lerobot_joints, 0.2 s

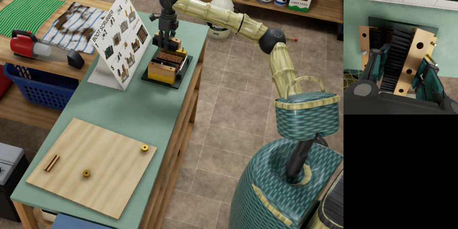R joints 108 44 86 72 100 101 15, 884 -361 165, 1 0 -100, 24 -97 0, 51. Torso joints 491. Camera -99 867 1417, 40 -53 -75, -76 -65 5
{"j1.pos": 107.6, "j2.pos": 43.7, "j3.pos": 85.5, "j4.pos": 72.0, "j5.pos": 99.7, "j6.pos": 100.8, "j7.pos": 15.0, "grip.pos": 46, "t1.pos": 491.1}

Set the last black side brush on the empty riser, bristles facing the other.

{"j1.pos": 107.9, "j2.pos": 45.0, "j3.pos": 84.8, "j4.pos": 68.9, "j5.pos": 98.4, "j6.pos": 100.9, "j7.pos": 4.9, "grip.pos": 37, "t1.pos": 491.1}
